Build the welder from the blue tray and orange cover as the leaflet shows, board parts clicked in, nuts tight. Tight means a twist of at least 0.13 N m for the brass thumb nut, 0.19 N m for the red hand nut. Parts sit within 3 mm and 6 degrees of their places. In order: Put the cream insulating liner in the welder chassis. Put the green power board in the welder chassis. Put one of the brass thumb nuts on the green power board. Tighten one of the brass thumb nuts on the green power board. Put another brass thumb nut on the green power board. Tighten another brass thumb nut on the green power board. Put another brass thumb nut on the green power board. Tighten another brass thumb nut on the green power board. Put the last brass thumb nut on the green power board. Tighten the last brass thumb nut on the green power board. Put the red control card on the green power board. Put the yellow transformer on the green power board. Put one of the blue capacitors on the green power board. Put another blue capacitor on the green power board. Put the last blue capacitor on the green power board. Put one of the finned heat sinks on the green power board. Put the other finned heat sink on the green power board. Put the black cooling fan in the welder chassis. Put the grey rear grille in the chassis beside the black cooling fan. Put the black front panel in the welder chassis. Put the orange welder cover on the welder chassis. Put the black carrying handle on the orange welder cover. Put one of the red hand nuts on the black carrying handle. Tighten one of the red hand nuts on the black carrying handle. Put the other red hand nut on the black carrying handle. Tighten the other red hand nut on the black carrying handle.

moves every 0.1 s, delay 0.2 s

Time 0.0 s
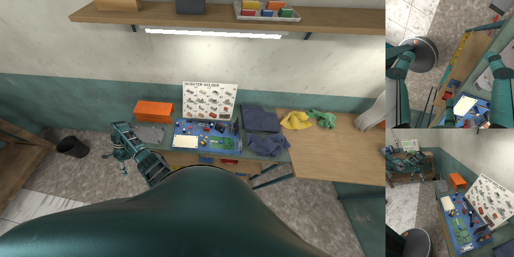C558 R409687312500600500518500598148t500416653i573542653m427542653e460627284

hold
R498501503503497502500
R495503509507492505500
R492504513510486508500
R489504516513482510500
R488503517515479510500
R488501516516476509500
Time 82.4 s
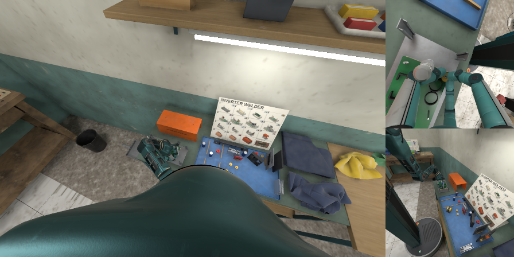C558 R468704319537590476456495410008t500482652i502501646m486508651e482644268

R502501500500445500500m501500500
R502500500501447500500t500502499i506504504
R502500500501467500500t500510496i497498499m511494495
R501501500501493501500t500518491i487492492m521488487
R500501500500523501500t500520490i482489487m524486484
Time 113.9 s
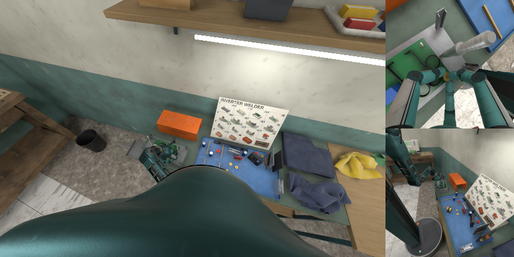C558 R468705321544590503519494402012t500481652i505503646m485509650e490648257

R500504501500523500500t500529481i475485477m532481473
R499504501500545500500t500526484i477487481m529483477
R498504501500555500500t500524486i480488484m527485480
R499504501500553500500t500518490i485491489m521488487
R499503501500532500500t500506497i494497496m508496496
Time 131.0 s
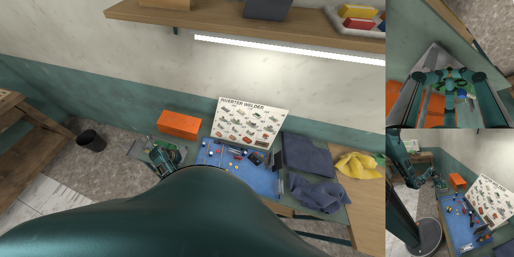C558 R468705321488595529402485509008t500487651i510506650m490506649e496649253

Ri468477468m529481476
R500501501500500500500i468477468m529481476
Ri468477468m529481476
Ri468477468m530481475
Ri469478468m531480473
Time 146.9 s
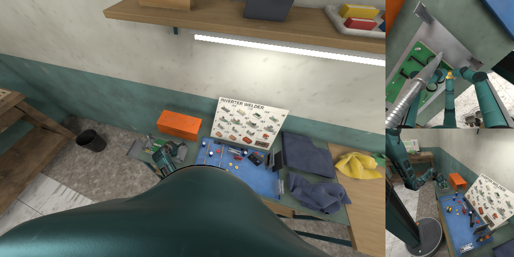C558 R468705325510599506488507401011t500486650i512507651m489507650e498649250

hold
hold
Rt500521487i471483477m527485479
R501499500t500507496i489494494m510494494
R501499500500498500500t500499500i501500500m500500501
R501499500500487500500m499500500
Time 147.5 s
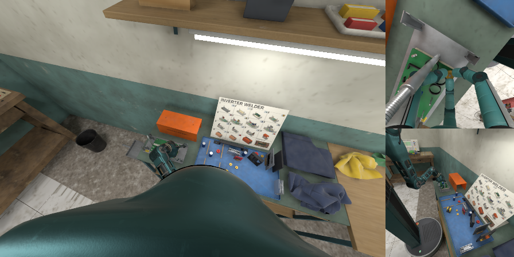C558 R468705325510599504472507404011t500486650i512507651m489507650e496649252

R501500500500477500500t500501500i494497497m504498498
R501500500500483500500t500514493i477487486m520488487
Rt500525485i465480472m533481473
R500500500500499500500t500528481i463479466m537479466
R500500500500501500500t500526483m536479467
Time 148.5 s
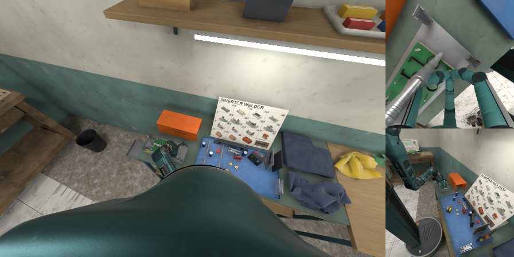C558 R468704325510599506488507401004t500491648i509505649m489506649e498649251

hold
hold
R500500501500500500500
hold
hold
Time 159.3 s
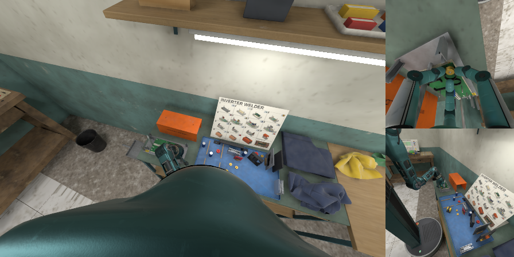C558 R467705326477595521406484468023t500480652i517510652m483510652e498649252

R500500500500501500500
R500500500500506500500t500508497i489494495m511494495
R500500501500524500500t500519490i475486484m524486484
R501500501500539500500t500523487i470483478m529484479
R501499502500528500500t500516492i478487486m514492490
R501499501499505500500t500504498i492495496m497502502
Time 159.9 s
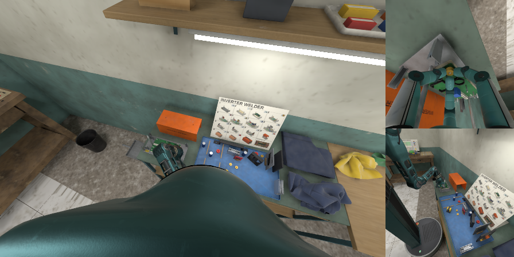C558 R467705326483595526402484492008t500484651i515508651m497502645e496649253

R501499499499478500500t500497502i502501501m486508508
R501499498500461500500t500499501i498499500m491505507
R501499498501472500500t500509496i486492493m505497499
R501500500501495500500t500519489i475485483m521488485
R500500501500521500500t500520488i473485481m522487483
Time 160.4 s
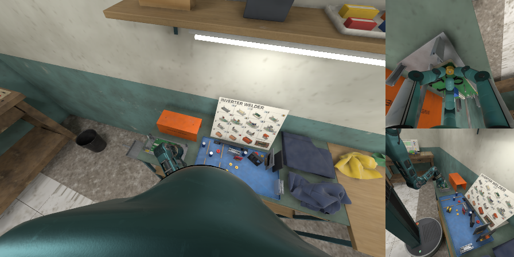C558 R467705326478595522405484473016t500482652i516509652m489506650e497649253

R501500501499538500500t500513493i481489488m510494493
R502500501500528499500t500504499i494496498m501500500
R501500500500505499500t500499501i501500501m496502503
R500500499500478500500t500498500i501501500m495503502
R500500499500461500500t500500501i499500500m486508507
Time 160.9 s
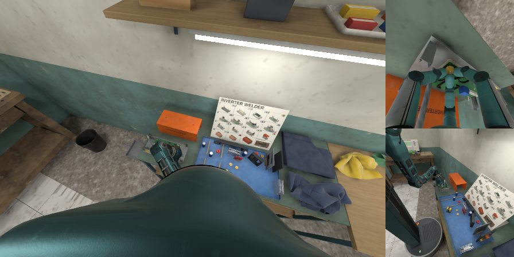C558 R468705326487595529401485508007t500483651i515509652m498501646e495648256

R500500500500472500500
R500500500500495500500t500503499i493496497m500500501
R500500501500522500500t500509495i486492492m513493493
R501500501500539500500t500508496i487493493m513493493
R501500501500528500500t500502500i497498499m499500501
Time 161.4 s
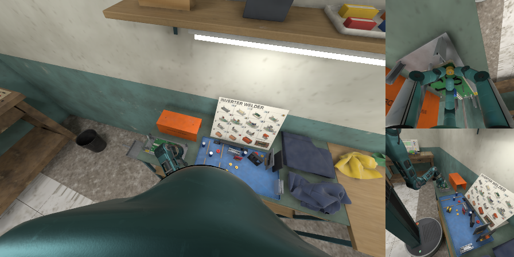C558 R467705326479595523404484477016t500483652i516509652m489506651e497649252

R500500501500505500500t500498501i502501501m490506505
R500500500500478500500t500497501i503502501m489507505
R500500500500461500500t500501500i500500501m494503502
R500500499500472499500m498501501
R500500500500495500500t500504498i493496497m505497498
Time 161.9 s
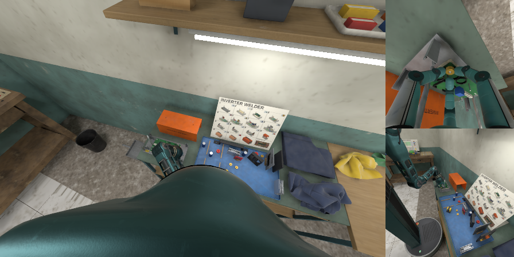C558 R468705326481595525402484486019t500481652i517510653m487507651e496649254

R500500501500522500500t500508496i487492493m511494495
R500500501500539500500t500506497i491495495m507496496
R500499501500528500500t500501500i498499499m499501500
R500499501500506500500t500498501i502501501m492504503
R499499500500479500500t500498501i503502501m492505504
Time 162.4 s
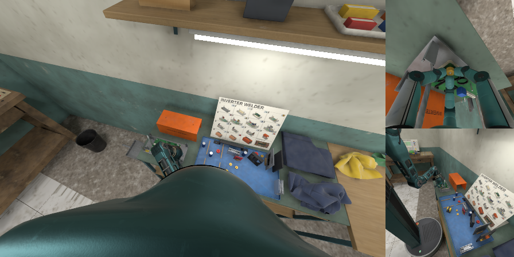C558 R468705326486595528401485505011t500484651i516509652m494503648e495648255

R499500499500462500500t500501500i498499499m496502502
R500500499501472500500m497502502
R500500500501495500500t500504499i494496497m503498499
R500500501500522500500t500507497i489494495m508495496
R501500501500539500500i490494495
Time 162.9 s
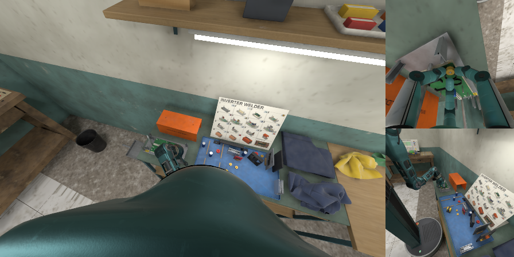C558 R467705326478595522406484471019t500482652i517510653m487508652e497649252

R501500501500528500500t500501499i497499499m499500500
R500499500500506500500t500498500i502501500m493504503
R499499500500479500500t500497500i503502500m492505503
R500500499500461500500t500501500i499499500m497502502
R501500499500472500500t500505498i493496497m504498498
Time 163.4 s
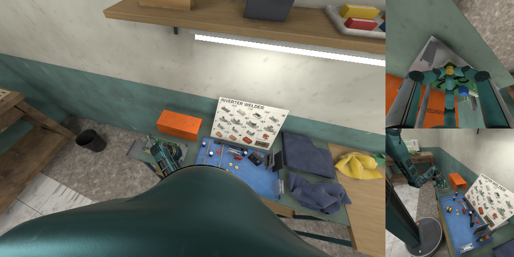C558 R468705326487595529401484506016t500482652i516509652m490506650e495648256

R500500499500495500500t500511496i485491493m513493494
R500500501500522500500t500516492i478488487m520489488
R500500502500539500500t500509496i487493493m509495495
R500500501500528500500t500502499i496498498m496502502
R500500500500506500500t500498500i502501500m491505504
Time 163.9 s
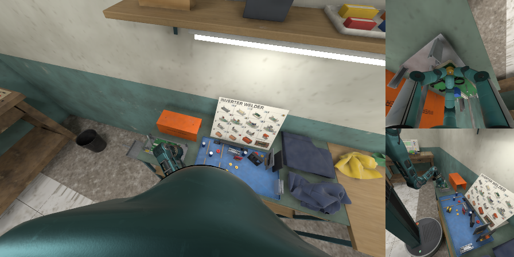C558 R467705326480595524403484484008t500484652i515509652m496502647e496649253

R499500500500479500500t500498500i502501500m490506505
R499500500500461500500t500500501i499500500m493504504
R500500499500472500500t500504499i495497498m501499501
R501500499500495499500t500509497i489493495m508495497
R501500500500522500500t500512494i484491491m514492492
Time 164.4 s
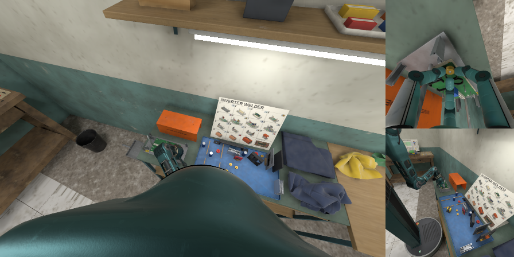C558 R467705326478595522405484472017t500482652i517510652m489507651e497649253

R501500501500539500500t500508497i489494495m507496496
R500500501500528500500t500502499i497498499m498501501
Rt500498500i501501500m493504503
Rt500498500i502501500m492505504
Rt500498500i502501500m493504503
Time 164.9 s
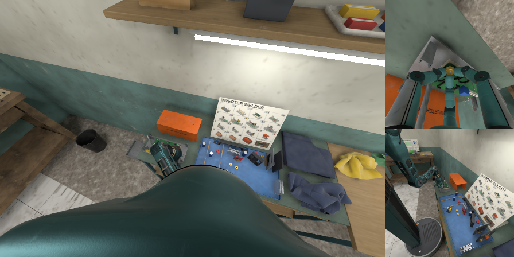C558 R468705326487595529402484508010t500483652i516509652m496502647e495648256

Rm496502501
R500500500
R500500500500496500500m498501500
R500500499500478500500i499500500m496502501
R500500498500462500500t500502500i498499500m497502502
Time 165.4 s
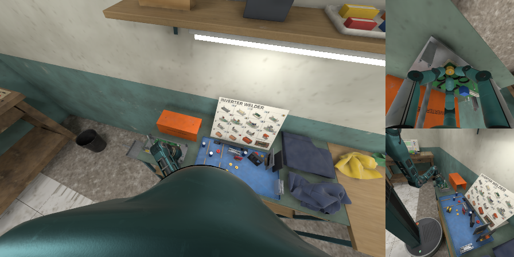C558 R468705327487595528402484507019t500481652i518510652m488507651e494648256

R500499498501472500500t500503499i497498499m501499500
R500499499501495500500t500512494i485491492m515492492
R500500500500522500500t500522488i473485482m527484481
R500500501500539500500t500519490i477486485m521488485
R500500501500528500500t500505498i493496497m499501501
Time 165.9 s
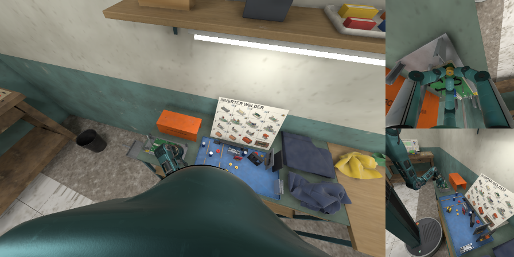C558 R467705326479595523404484476011t500483651i515509651m493504648e497649252

R500500499499505500500t500497501i502501501m489506506
R500499498499479500500t500497501i503502501m487507507
R500500498500462500500i501500501m492505506
R501500499500472499500t500507497i492495496m505497498
R500500500500494499500t500514494i482490491m516491491
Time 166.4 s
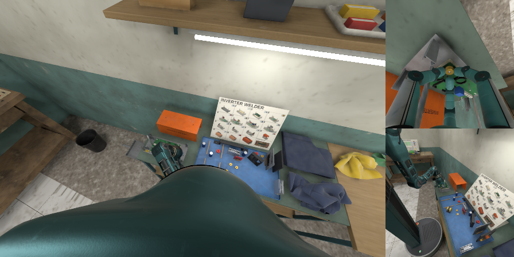C558 R467705326481595525402484486017t500481652i516509652m489507651e496649255

R499500501501521500500t500517492i479488487m520489487
R500500502501539501500t500510496i487493493m508495495
R501500501500528500500t500503498i496498498m498501501
R501500500499505500500t500499500i502501501m494504504
R500500500499478500500t500498499i502501500m493504503
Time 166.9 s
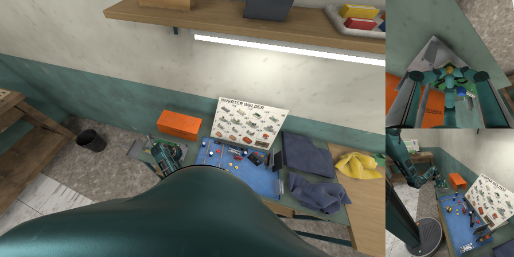C558 R468705326485595528401484500007t500483652i514508651m498501646e495649255

R499500500500462500500t500500501i499500500m493504505
R500500499501472500500t500504499i494497498m500500501
R500500499500495500500t500511496i487492493m509495495
R500500500500522500500t500515493i481489489m517490489
R501500501500539500500t500509496i489494494m508495495
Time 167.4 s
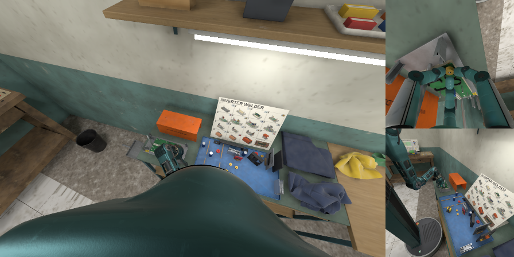C558 R467705326477595522406484470014t500482652i515509652m492505651e497649252

R501500501500528500500t500502499i497498499m498501502
R501500500500505499500t500499501i501501501m494504504
R500501500500478500500t500498500i502501500m493504504
R499501500499461500500t500501500i499500500m495503504
R500500499500472500500m498501501
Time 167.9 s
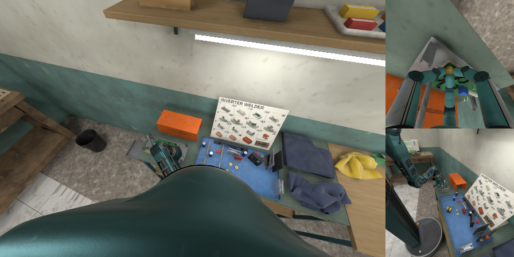C558 R468705326486595528401485501011t500481653i515509652m496502648e495648256

R500499500501495500500
R500500501500522500500i498499499
R500500501500539500500t500499499i500500499m498501500
R500500501500528500500t500498499m497502500
R500500500500505500500t500498499i501500499
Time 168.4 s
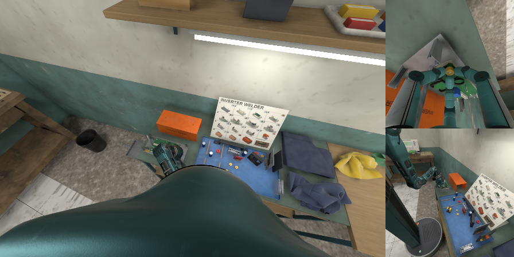C558 R467705326483595526402484492014t500481653i516509653m492504650e496649253

R500500499499478500500
R500500499500461500500t500502500i499499500m495503502
R501499499501472500500t500503501i498499501
R501500499500495499500t500503501
R500500501500522500500t500503499i495497498m505497498
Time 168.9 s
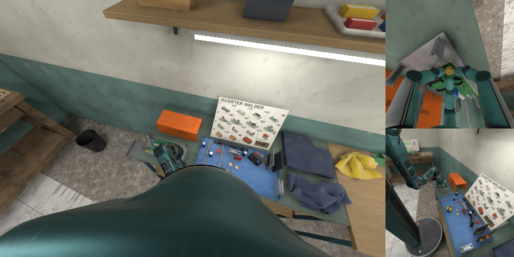C558 R467705326478595522405484473019t500480652i516509652m488507651e497649253

R500501501500539500500t500505497i493496496m509495496
R500500501500528500500t500501499i498499499m503499499
R500500501500505500500t500498501i501501501m496502502
R499500500500479500500t500498501i502501501m493504503
R500500499500462500500t500501500i499499500m498501502
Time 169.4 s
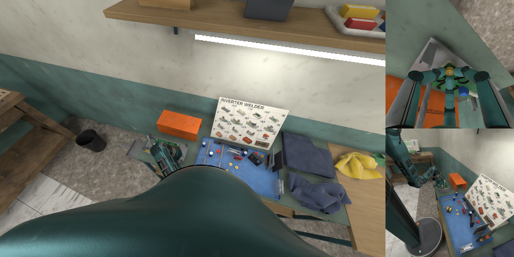C558 R468705326487595529401484507014t500481652i515509652m491505650e495648256

R500499499500472500500t500506497i492495496m507496497
R500499500500495500500t500512495i485492492m514492492
R500500501500522500500
R500500502500539500500t500506497i491495495m504498497
R500500501500528500500t500501499i497498499m497502502
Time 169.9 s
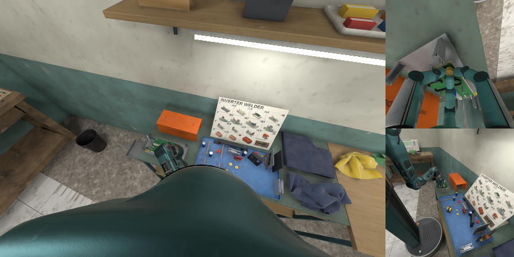C558 R467705326478595521405484472012t500482652i515508652m493504649e497649252

R500500500500505500500t500498500i501500500m494503504
R500500500500478500500t500498500i502501500m493504504
R500500500500462500500t500501500i499499499m494503503
R500500499500473499500t500504499i494496498m501499500
R500500499501495500500t500509497i488493494m508495496
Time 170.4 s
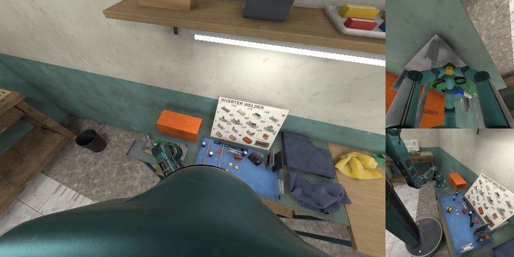C558 R467705326481595525402484485016t500480652i516509652m491505650e496649254

R500500500501522500500t500511495i484491492m512493493
R501500501500539500500t500506497i491495495m505497497
R501500501499528500500t500501499i498499499m497501501
Rt500499500i501501500m494503503
R501500500500500500500t500498500i502501500m494504503
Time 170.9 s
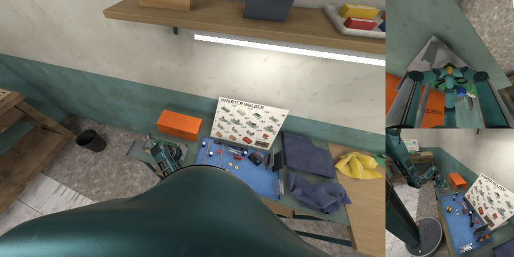C558 R468705326487595529401484506009t500482652i514508652m496502647e495648255

Rm495503502
R500500500
hold
Rt500501500
hold
